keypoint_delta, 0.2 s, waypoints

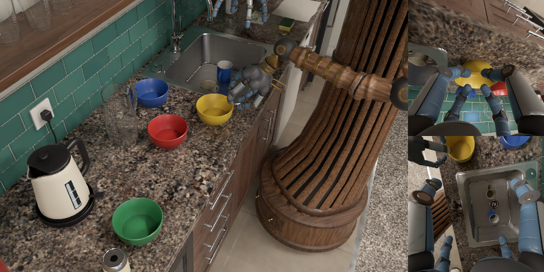R 154 717 1475, -14 97 -20, -19 17 97, 195, tips 0 -110 179, 109 0 179, 0 109 179, -109 0 179. L 135 920 1177, -55 84 6, 51 39 -77, 40, tips 0 30 179, 30 0 179, 0 -30 179, -29 0 179. Camera 1012, 1 69 73, 100 -1 0

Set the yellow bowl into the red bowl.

R500500499500500501500500501 L497524501495496506503502493t500499499i498500498m500502498r502500498
